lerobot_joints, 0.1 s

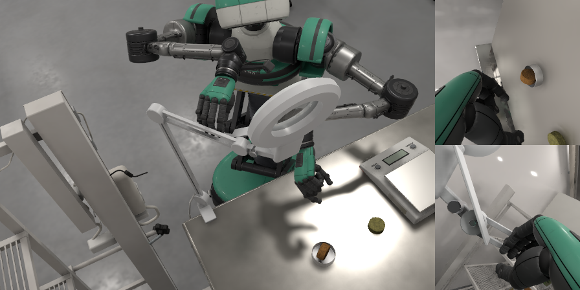R joints 126 16 -82 98 -139 86 -101, 552 68 1291, 67 3 -74, 74 3 67, 14, tips 15 32 124, 21 61 126, 4 62 126, -12 62 122, -28 64 109. L joints 82 67 -66 127 35 -97 15, 503 335 1036, 13 75 -65, -97 24 9, 33, tips 15 -14 125, 15 -80 125, 6 -44 74, -10 -40 66, -22 -39 59. Torso joints 231. Camera 1173 407 2170, -52 -30 -80, -34 93 -12
{"right_j1.pos": 126.4, "right_j2.pos": 16.2, "right_j3.pos": -82.0, "right_j4.pos": 98.3, "right_j5.pos": -138.6, "right_j6.pos": 86.5, "right_j7.pos": -101.2, "right_grip.pos": 15, "right_thumb_x.pos": 15.3, "right_thumb_y.pos": 32.1, "right_thumb_z.pos": 124.3, "right_index_x.pos": 20.9, "right_index_y.pos": 61.0, "right_index_z.pos": 125.7, "right_middle_x.pos": 4.0, "right_middle_y.pos": 61.6, "right_middle_z.pos": 125.6, "right_ring_x.pos": -12.5, "right_ring_y.pos": 62.1, "right_ring_z.pos": 121.8, "right_little_x.pos": -27.7, "right_little_y.pos": 64.2, "right_little_z.pos": 109.3, "left_j1.pos": 81.5, "left_j2.pos": 67.4, "left_j3.pos": -65.7, "left_j4.pos": 126.7, "left_j5.pos": 34.6, "left_j6.pos": -97.4, "left_j7.pos": 15.0, "left_grip.pos": 34, "left_thumb_x.pos": 14.8, "left_thumb_y.pos": -13.7, "left_thumb_z.pos": 124.6, "left_index_x.pos": 14.7, "left_index_y.pos": -79.5, "left_index_z.pos": 125.2, "left_middle_x.pos": 6.2, "left_middle_y.pos": -43.6, "left_middle_z.pos": 74.1, "left_ring_x.pos": -9.8, "left_ring_y.pos": -40.3, "left_ring_z.pos": 65.6, "left_little_x.pos": -21.6, "left_little_y.pos": -38.7, "left_little_z.pos": 59.4, "t1.pos": 231.2}

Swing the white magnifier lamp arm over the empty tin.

{"right_j1.pos": 126.5, "right_j2.pos": 15.5, "right_j3.pos": -82.4, "right_j4.pos": 97.0, "right_j5.pos": -138.9, "right_j6.pos": 86.8, "right_j7.pos": -101.2, "right_grip.pos": 18, "right_thumb_x.pos": 15.4, "right_thumb_y.pos": 31.9, "right_thumb_z.pos": 124.3, "right_index_x.pos": 21.0, "right_index_y.pos": 61.5, "right_index_z.pos": 125.4, "right_middle_x.pos": 4.0, "right_middle_y.pos": 68.3, "right_middle_z.pos": 127.0, "right_ring_x.pos": -12.5, "right_ring_y.pos": 62.0, "right_ring_z.pos": 121.9, "right_little_x.pos": -27.7, "right_little_y.pos": 64.1, "right_little_z.pos": 109.3, "left_j1.pos": 81.5, "left_j2.pos": 67.4, "left_j3.pos": -65.7, "left_j4.pos": 126.6, "left_j5.pos": 34.6, "left_j6.pos": -97.4, "left_j7.pos": 15.0, "left_grip.pos": 34, "left_thumb_x.pos": 14.5, "left_thumb_y.pos": -13.7, "left_thumb_z.pos": 124.5, "left_index_x.pos": 14.7, "left_index_y.pos": -79.4, "left_index_z.pos": 125.2, "left_middle_x.pos": 6.2, "left_middle_y.pos": -43.4, "left_middle_z.pos": 73.6, "left_ring_x.pos": -9.9, "left_ring_y.pos": -40.4, "left_ring_z.pos": 65.4, "left_little_x.pos": -21.4, "left_little_y.pos": -38.7, "left_little_z.pos": 59.5, "t1.pos": 231.2}
